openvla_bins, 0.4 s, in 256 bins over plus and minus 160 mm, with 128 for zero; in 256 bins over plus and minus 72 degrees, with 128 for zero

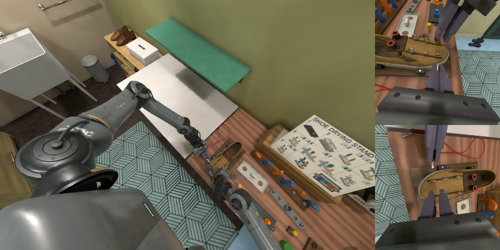R 184 279 757, 14 -2 99, 64 -76 -11, 14. L 126 216 809, 51 79 35, -79 59 -16, 5. Base. Camera 922, 0 -41 -91

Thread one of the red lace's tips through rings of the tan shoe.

122 129 136 124 132 128 37 137 144 134 123 131 120 1 128 128 128
